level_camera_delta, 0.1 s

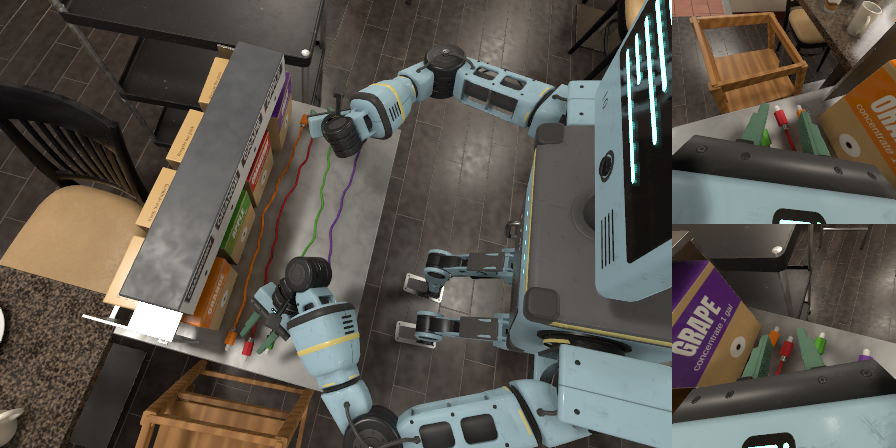R 33 816 604, -22 62 76, 96 1 27, 36. L -105 822 16, -54 61 -57, -72 1 70, 42. Base. Camera 1717, 8 94 33, 100 -9 0

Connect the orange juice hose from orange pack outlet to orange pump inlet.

R477525514501501500496 L469523504500496500500 B500500500
